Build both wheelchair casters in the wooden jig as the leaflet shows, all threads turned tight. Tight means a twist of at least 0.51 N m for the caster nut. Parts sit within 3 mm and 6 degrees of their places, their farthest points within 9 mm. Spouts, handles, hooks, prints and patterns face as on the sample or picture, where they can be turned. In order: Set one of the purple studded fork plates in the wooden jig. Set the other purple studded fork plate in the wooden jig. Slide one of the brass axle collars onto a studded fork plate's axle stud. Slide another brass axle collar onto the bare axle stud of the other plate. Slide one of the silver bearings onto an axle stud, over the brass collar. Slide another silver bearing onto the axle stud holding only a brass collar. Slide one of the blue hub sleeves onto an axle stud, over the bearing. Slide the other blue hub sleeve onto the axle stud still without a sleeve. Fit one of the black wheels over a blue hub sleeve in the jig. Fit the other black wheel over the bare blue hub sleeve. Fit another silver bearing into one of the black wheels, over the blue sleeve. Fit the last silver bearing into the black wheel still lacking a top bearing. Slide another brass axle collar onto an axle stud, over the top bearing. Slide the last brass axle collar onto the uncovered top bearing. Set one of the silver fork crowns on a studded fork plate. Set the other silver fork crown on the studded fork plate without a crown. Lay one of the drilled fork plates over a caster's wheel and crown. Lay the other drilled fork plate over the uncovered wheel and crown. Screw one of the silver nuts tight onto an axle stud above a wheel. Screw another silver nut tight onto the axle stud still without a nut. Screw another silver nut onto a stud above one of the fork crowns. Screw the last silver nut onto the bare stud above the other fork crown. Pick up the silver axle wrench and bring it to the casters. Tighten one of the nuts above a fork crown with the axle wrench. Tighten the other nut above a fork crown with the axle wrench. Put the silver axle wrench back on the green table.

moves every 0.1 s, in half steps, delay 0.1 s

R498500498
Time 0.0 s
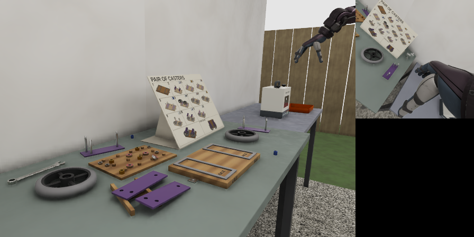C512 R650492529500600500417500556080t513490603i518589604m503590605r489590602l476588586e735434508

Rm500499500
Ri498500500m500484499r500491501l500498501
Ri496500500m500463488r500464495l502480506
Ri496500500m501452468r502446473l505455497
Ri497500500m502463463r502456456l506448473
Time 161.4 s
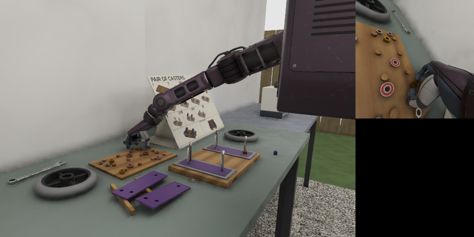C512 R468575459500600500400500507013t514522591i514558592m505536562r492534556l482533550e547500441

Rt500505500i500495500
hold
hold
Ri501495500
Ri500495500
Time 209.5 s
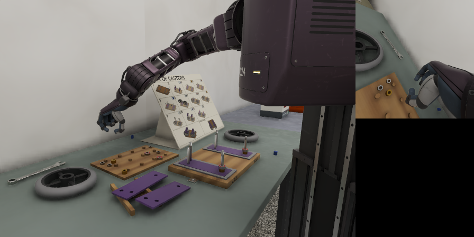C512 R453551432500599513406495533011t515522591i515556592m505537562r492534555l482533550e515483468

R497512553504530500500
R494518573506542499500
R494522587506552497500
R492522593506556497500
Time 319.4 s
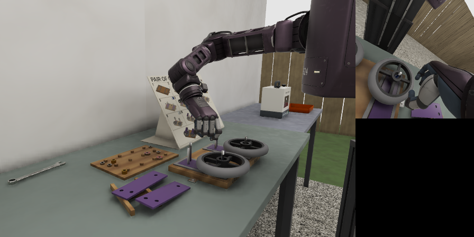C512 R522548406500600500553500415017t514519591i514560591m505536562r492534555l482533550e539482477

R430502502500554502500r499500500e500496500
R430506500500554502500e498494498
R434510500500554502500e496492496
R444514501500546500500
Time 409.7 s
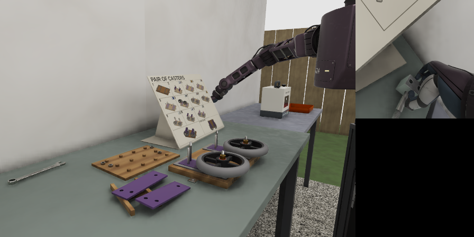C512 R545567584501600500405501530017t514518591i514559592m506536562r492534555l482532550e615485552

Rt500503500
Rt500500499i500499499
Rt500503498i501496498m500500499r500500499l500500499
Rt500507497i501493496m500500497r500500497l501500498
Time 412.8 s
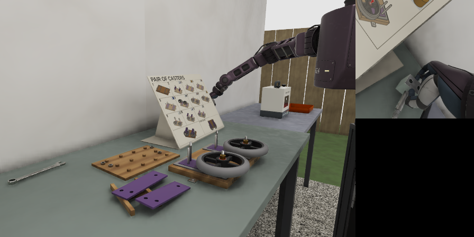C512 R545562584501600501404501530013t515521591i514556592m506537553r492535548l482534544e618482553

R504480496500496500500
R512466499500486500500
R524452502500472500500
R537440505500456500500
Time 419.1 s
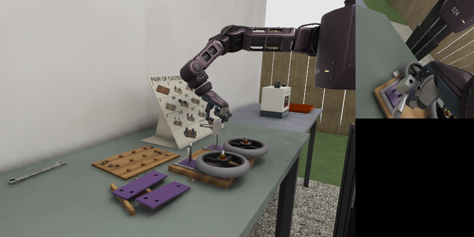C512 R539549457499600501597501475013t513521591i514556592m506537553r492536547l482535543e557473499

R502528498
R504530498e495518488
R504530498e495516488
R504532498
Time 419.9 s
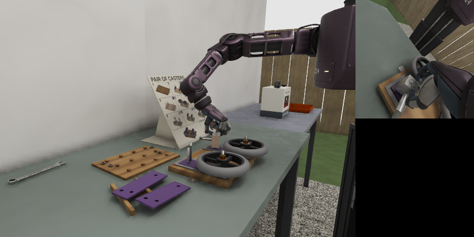C512 R539561457499600501597501474014t514520591i514555592m506537553r492536547l482535543e557481497

R504506496
hold
R504502498
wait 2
Rt500504499i501495498
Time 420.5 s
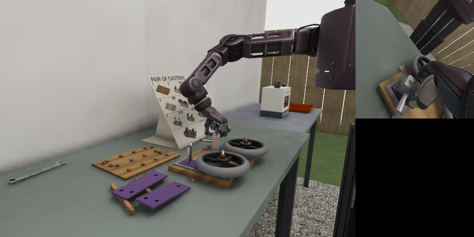C512 R539562457499600501597501475014t514520591i514555592m506537553r492536547l482535543e557482497

Rt499500500i500499500
Rt500498500i500502500
Rt499495500i499504500
Rt499492500i499510500m500499502r500500501l500500501
Rt499493499m500500505r500500503l501497503
Rt500498499i500505499m500499506r500498505l500499503
Rt500501499m500499506r500499503l500498505
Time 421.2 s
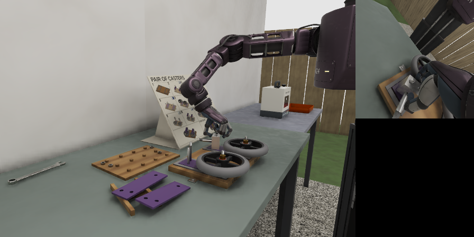C512 R540562457499600501597501475025t513512591i513564592m506537555r492536548l482535544e557482497

Rt500502500m500500504r500498505
R502498498m500500503l500500502
R502494498t500501500l501500501
R502490498l501500501
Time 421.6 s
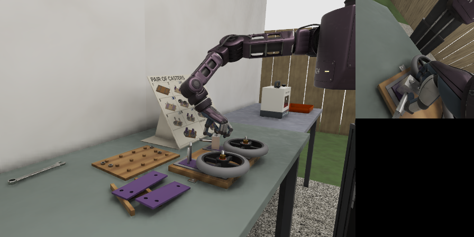C512 R540562457499600501597501475024t513513591i514565591m506536561r492534554l482533548e557482497

R502488498r500500501
R502488498l500500501
R502490498l500500501
hold
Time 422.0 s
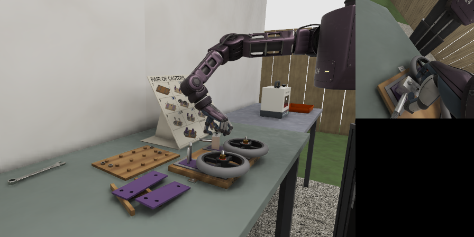C512 R539560457499600501597501475024t513514590i514565591m506536562r492534555l482533549e557480497

hold
hold
R502492498
R502482500
R503470510502508500500e503474516
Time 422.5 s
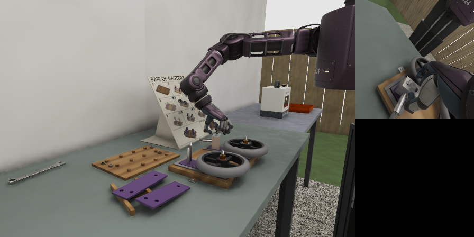C512 R539559457499600501597501475024t513514590i514565591m506536562r492534556l482533550e557480497

R506464524502518500500
R510466549502532500500
R512472571500546498500e538472587
R514476589502556498500
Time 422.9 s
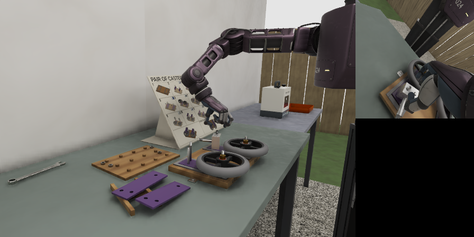C512 R540552462499600502593502463024t513514590i514565591m506536562r492534556l482533550e559474505

R517478595502562498500e566490609
R517478595502562498500e576496606
R516478593502562498500e581502595
R517478597502562498500e586504587
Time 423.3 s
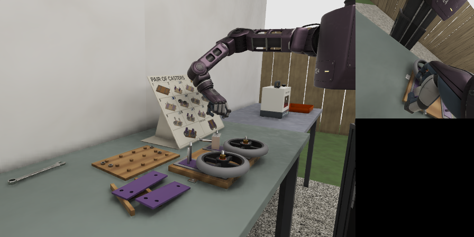C512 R543548482502600503569501428024t513514590i514565591m506536562r492534556l482533550e572471526

R521480599502562498500e594508580
R525478598502562498500e603510573
R527478600502562498500e606508563
R529480602502560498500e601504549
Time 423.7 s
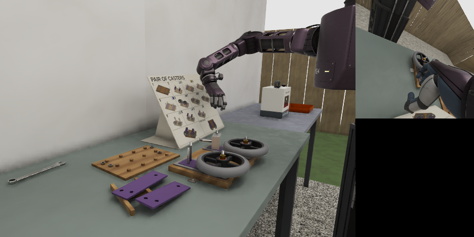C512 R547544502504600502531501405024t513514590i514565591m506536562r492534556l482533550e592473543

R529480602502560496500
R529478602500562496500
R527478602500562498500
R525480604500562498500
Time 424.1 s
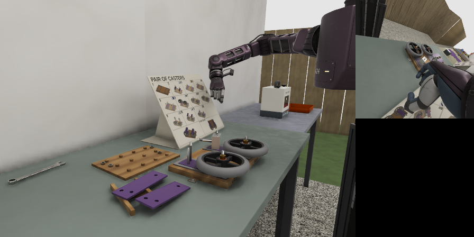C512 R553539524507600500487501401024t513514590i514565591m506536562r492534556l482533550e612474552

R520484607500562498500
R514486609500562496500
R510488610500560496500
R508488612500562498500
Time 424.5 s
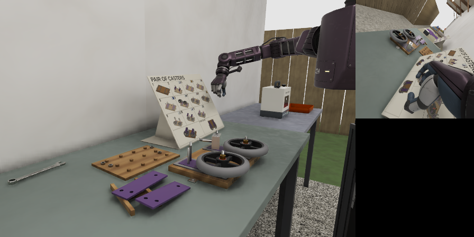C512 R558535549508600495441500419024t513514590i514565591m506536562r492534556l482533550e629478554

R508488610500562498500
R503496600500560498500
R492506589500560500500
R478520572500562500500
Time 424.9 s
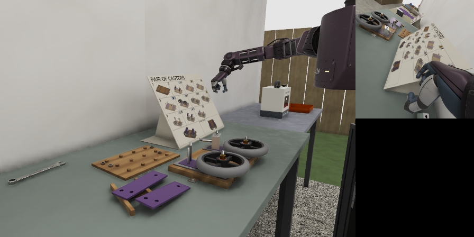C512 R559534569506599491415500448024t513514590i514565591m506536562r492534556l482533550e631479554

R469532555500562500500
R464540545500562500500
R462544542500562500500
R462546542502562500500
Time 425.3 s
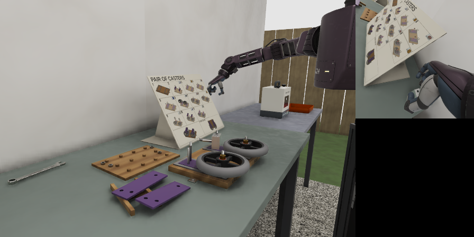C512 R554540582502599487401500490024t513514590i514565591m506536562r492534556l482533550e627479554

R459546540502562500500
R459544538500562500500
R461542536500560502500
R467538531500552502500
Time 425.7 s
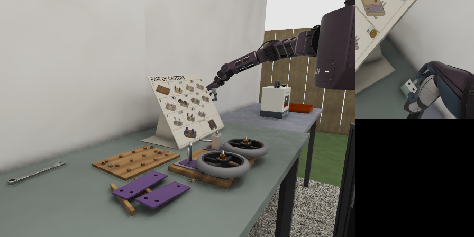C512 R546549592496599487406501534024t513514590i514565591m506536562r492534556l482533550e619480553

R472530525502540502500
R481518512502524500500
hold
hold
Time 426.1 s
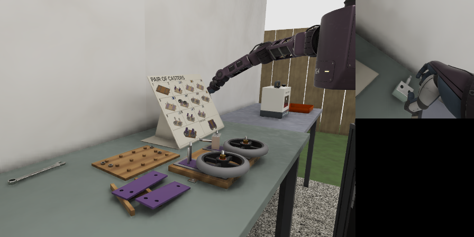C512 R541555598492599489420500560024t513514590i514565591m506536562r492534556l482533550e610483551

hold
hold
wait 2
R499498494
hold
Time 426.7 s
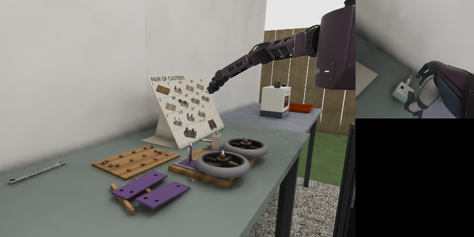C512 R541556598492599489420500560024t513514590i514565591m506536562r492534556l482533550e609483551

hold
hold
R500500496
R500506498
R500514498
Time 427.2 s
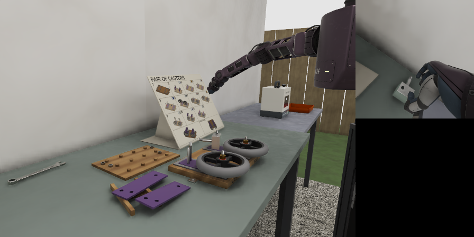C512 R540556597492599489420500560024t513514590i514565591m506536562r492534556l482533550e609483551

R500522496500500502500
R500528496
R502532496
R500530498
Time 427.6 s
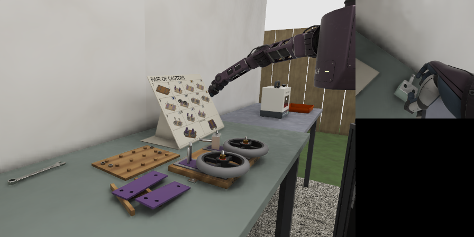C512 R540561598491599489420500560024t513514590i514565591m506536562r492534556l482533550e607486550

R500526498
R502518496
R502510496
hold
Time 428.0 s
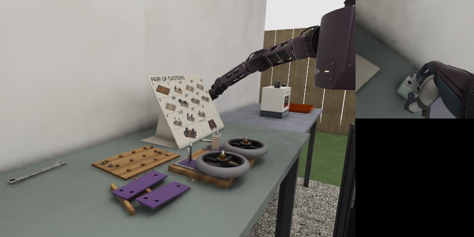C512 R540567598491599489420500560024t513514590i514565591m506536562r492534556l482533550e605491548

R502500496
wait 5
R502496498
hold
R502496498
hold
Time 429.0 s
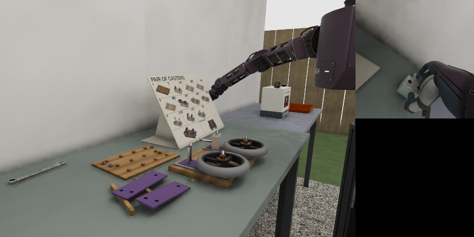C512 R540567598491599489420500560024t513514590i514565591m506536562r492534556l482533550e605492548

hold
Rt501504500i500496501
hold
Ri500495500
Rt500502500i500495500
Ri501495500
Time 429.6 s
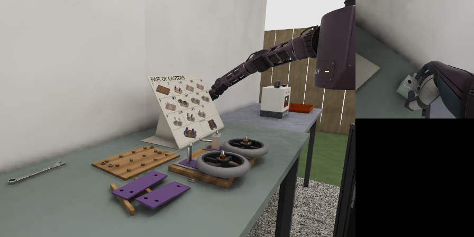C512 R540567598491599489420500560018t514518590i514561592m506536562r492534556l482533550e605492548

Rt500498500i501495500
Rt500497500i501495500
Rt500500499i500499500
Rt500505499i500497498m500500499r500500499l500500499
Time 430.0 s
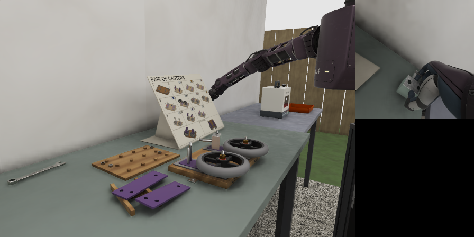C512 R540567598491599489420500560016t514517591i515555592m506536562r492534556l482533550e605492548

Rt501509498i501495497m500500497r500500497l500500498
Rt500509498i501493496
Rm500500497l501500498
Rt500508498i501490496m500500497r500500498l501501498
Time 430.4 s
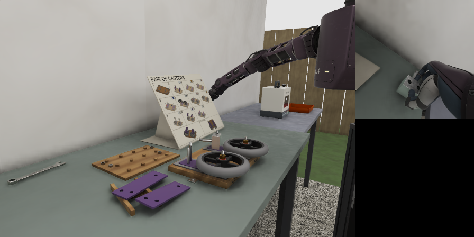C512 R540567598491599489420500560013t514520590i514556591m506536559r492534553l482533548e605492548

Ri502490496r500500498
Rm500500497r500500498l500500498
hold
Rm500500497r500500498l500500498
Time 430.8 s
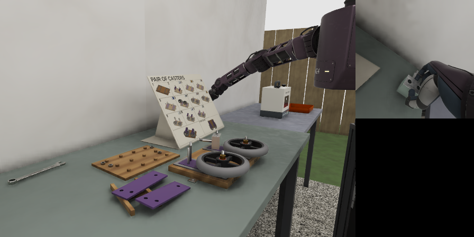C512 R540567598491599489420500560013t514520591i515556592m506536557r492534551l483534546e605492548

hold
R502496496
R502492496t500507497i501490496m500501499r500501498l500501499
R502484496
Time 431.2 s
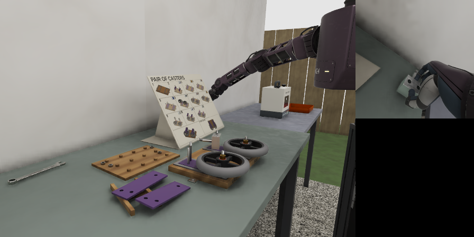C512 R540567598492599489420500560013t514521591i515556592m506536554r492534549l482534544e605492548

R502476498
R508464499500492500500
R516454501500482500500r499501499l500501499
R530444503500468500500
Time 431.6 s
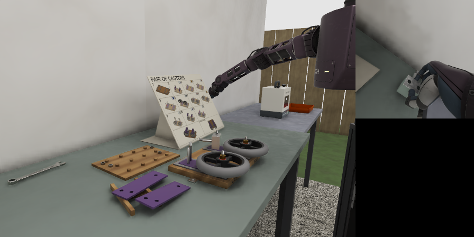C512 R541562598492599489418500557013t514521591i514556592m506537553r492534548l482535544e607489549

R542440500500456500500
R551440491500446500500
R557448481498440502500
R562456470498440500500
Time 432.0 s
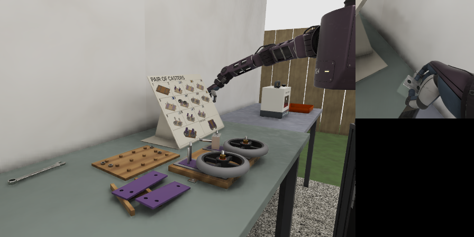C512 R550551598496599487404500528013t514521591i514556592m506537553r491535547l482536543e615485552

R563460464500440500500
R558460457500440500500
R550462451498440500500
R533462439498442500500
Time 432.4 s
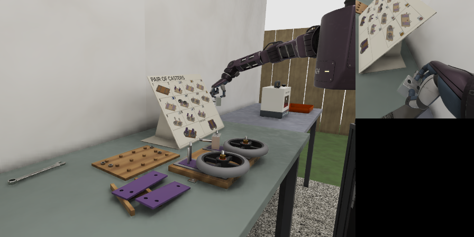C512 R562543591502599487401500486013t514521591i514556592m506537553r491535547l482536543e624482554

R513464426500444500500
R494464414500446498500
R483464405498448498500
R477472402498456498500
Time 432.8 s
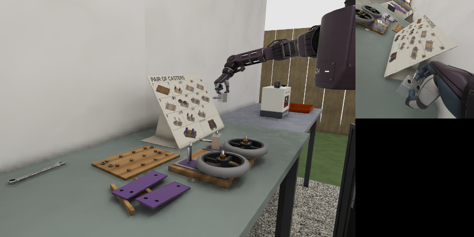C512 R564536576507599489414500449013t514521591i514556592m506537553r491535547l482536543e630480554

R473482402500466500500
R471492402500478500500
R469500400498488500500
R467504403498494500500
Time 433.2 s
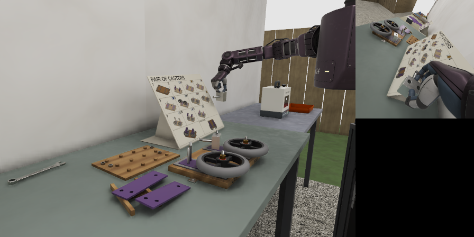C512 R558533554509599490427500431013t514521591i514556592m506537553r491535547l482536543e630479554

R467506403498496500500
R467508405500496500500
R469508406500496500500
R473506418
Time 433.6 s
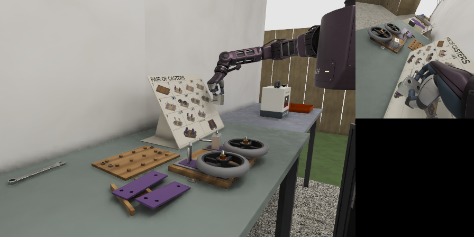C512 R552535537510599491429500429013t514521591i514556592m506537553r491535547l482536543e627479554

R478504436498498500500
R489500463
R497498486
R502498496
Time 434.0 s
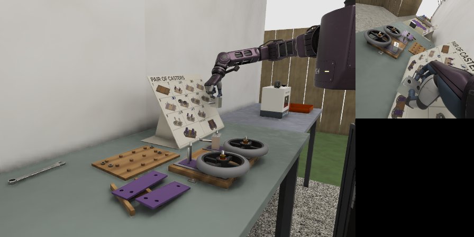C512 R548536527510599490430500428013t514521591i514556592m506537553r491535547l482536543e623481554

hold
hold
Rt499507497r500501500
hold
R500500500
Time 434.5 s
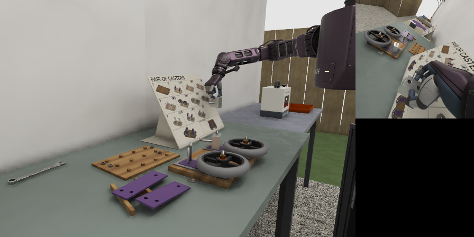C512 R548536526510599490430500428013t514521591i514556592m506537553r491536547l482536543e623481554

hold
hold
R500498498
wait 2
B500502499
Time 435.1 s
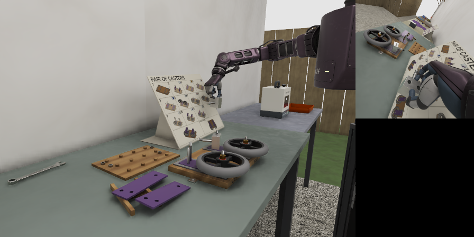C512 R548536527510599490430500428013t513521591i514556592m506537553r491536547l482536543e622481554

B501507496
B503515492
B505523488
B506530484
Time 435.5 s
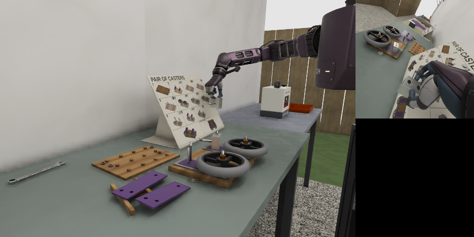C512 R548536524510599490429500430013t513521591i514556592m506537553r491536547l482536543e623481548

B507537480
B509544477
B511549474
B512554470
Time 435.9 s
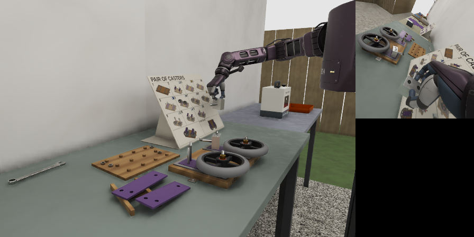C512 R549536513509599489425500434013t513521591i514556592m506537553r491536547l482536543e625481537

B512559468
B513562466
B514565465
B515568464
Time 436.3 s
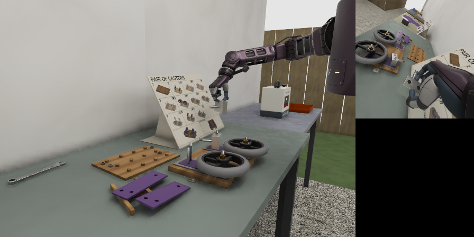C512 R549536497508599488418500442013t513521591i514556592m506537553r491536547l482536543e627481513

B515568464
B515568463
B515567463
B515566464
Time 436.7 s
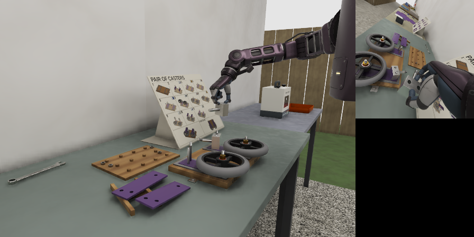C512 R546536478507599488412500452013t513521591i514556592m506537553r491536547l482536543e626481486

B514564465
B513561467
B512556470
B511551472
